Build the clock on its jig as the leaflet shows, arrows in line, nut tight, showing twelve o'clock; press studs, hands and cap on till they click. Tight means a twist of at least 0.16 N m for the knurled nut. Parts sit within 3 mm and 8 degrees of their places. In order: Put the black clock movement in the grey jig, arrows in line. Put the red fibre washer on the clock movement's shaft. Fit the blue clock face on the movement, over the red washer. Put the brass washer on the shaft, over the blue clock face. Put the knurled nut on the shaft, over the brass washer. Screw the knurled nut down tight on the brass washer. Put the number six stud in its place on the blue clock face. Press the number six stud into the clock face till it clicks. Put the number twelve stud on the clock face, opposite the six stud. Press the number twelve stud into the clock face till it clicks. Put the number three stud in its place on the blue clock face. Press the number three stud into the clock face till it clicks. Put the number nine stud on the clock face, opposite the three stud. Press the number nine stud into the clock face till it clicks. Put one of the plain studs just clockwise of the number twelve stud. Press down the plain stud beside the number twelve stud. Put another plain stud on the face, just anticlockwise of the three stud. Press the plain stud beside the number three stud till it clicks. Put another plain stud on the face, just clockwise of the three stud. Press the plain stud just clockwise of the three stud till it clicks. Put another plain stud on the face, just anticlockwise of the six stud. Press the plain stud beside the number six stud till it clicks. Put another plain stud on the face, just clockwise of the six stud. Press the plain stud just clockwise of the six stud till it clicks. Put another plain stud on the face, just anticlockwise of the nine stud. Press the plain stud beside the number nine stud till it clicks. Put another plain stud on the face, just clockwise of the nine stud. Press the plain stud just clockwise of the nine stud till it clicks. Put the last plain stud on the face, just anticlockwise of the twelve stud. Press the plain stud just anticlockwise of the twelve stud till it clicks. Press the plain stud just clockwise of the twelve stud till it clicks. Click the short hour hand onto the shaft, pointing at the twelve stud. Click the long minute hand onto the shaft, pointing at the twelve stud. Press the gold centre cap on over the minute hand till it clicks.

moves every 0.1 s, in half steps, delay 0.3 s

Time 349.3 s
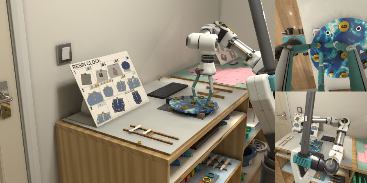C518 R583630611499600498470502595024t500482699i516509700m484509700e615556695

Re499504502
R499512502
R498494503
R501474496t500497503
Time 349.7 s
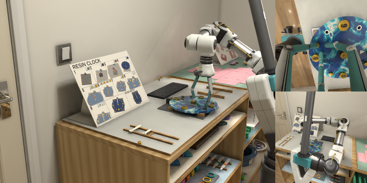C518 R583632611500600499470501595024t500482698i516510700m484509700e615556694

R506450477
R511442466
R509456472t500501499
hold
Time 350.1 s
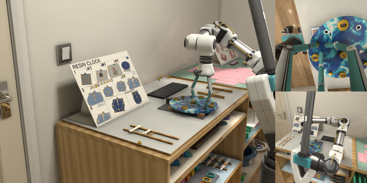C518 R582631612501600499470501595025t500480700i516510700m484509700e615556694

hold
hold
hold
R496488527
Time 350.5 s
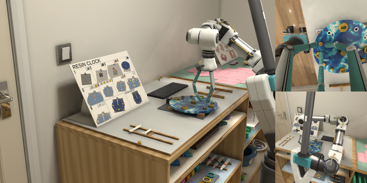C518 R583624608500600500470500595025t500481700i516510700m484509700e615552690

R491480559502500501500
R485478599
R482486624502500504500e563522585
R481494637
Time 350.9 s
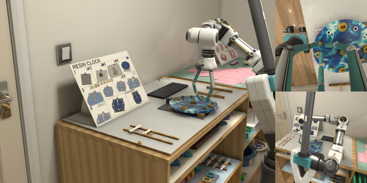C518 R583623609500600500470500595025t500481700i516510700m484509700e616552691

R479496643504500505500
R478498645505500503500
R478498645505500503500
R479498646505500503500e573536567
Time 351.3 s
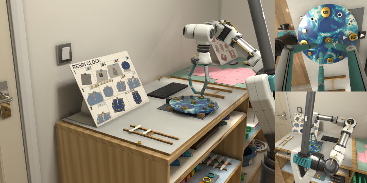C518 R580621629498600500470499595025t500481700i516510700m484509700e625555704

R480498644505500503500e571532559
R479498646505500503500e568532552
R479498643505500503500e563534546
R478500645505500503500e558532540
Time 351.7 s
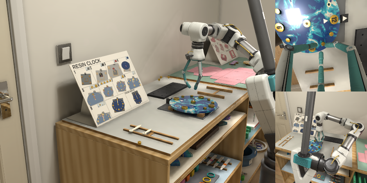C518 R576621654496600502470497595025t500481700i516510700m484509700e636561716

R478500645505500503500
R478498645505500503500
R480498644505500503500
R478500645505500503500
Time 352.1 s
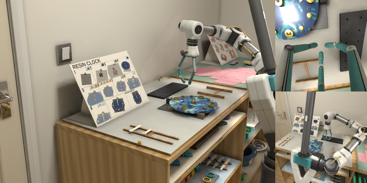C518 R572621678494600503470495595025t500481700i516510700m484509700e647566724

R479498646504500505500
R479496646504500505500e523516513
R479498646
R478498645505502503500
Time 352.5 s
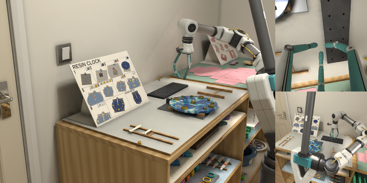C518 R569621702493600505470493595025t500481700i516510700m484509700e654570728

R479498643507502505500
R479498643
R479496646507500505500
R479496646
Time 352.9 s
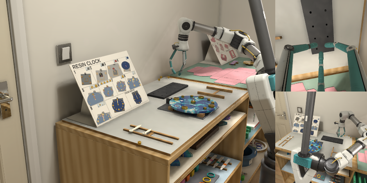C518 R565621726491599506470492595025t500481700i516510700m484509700e657573730

R478498645504500505500
R478502641504500505500
R481510633505500506500
R484528611
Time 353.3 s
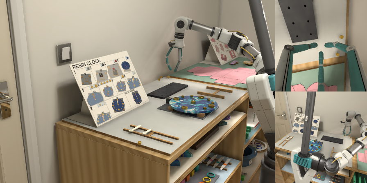C518 R561621751489599507471490595025t500481700i516510700m484509700e655574730

R490548585
R491564552
R496566527
R499546509
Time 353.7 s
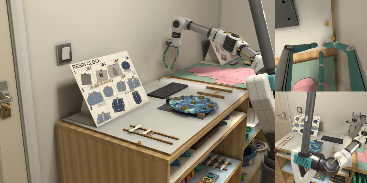C518 R558624772486599508471488595025t500481700i516510700m484509700e647576728

R500524500
hold
hold
hold
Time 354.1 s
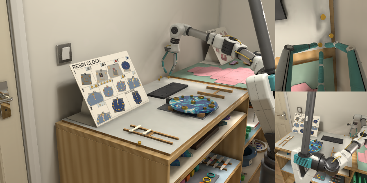C518 R557634777486599509471487595025t500481700i516510700m484509700e645581729

R501512496
R499526497
R499534497
R501532498
R502520497
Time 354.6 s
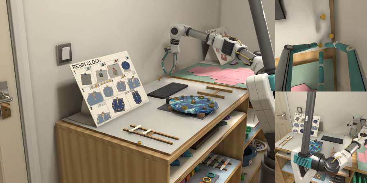C518 R557635777486599510471487595025t500481700i516510700m484509700e645582729

R502508497502500501500
hold
R501498496
R501498496
